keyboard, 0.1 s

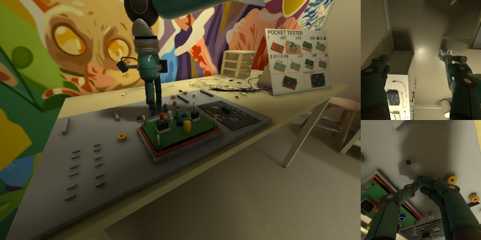R -79 168 357, 1 100 0, -2 0 100, 1, tips 0 -10 146, 12 11 147, -12 5 146. L -557 -178 -147, 0 100 0, 86 0 52, 126, tips 0 75 145, 12 -74 147, -12 -74 147. Base. Head -31 31. Camera 208, 0 51 86, 100 0 0

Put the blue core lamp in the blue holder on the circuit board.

R> x1
